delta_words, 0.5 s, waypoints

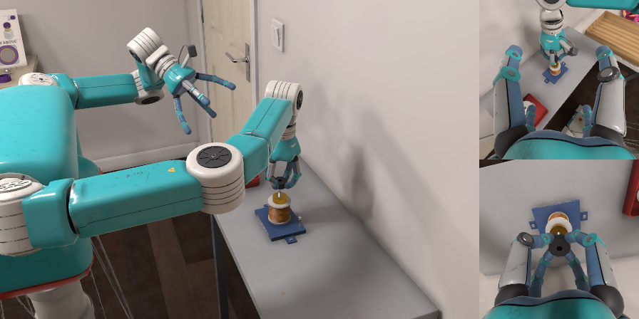R 74 585 889, -2 100 2, 60 0 80, 26, tips 0 -20 122, 20 0 123, 0 20 123, -19 0 123. L -87 426 968, 69 58 -43, -2 -58 -81, 126, tips 0 72 123, 73 0 123, 0 -72 123, -73 0 123. Base. Camera 711, -2 51 86, 100 4 0

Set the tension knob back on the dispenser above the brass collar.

R left 1 down 11 near 2 tipaway 0 close 14t500522487i468500479m500468478r531500478 L right 0i499500500m500500500r500500500 B500500500
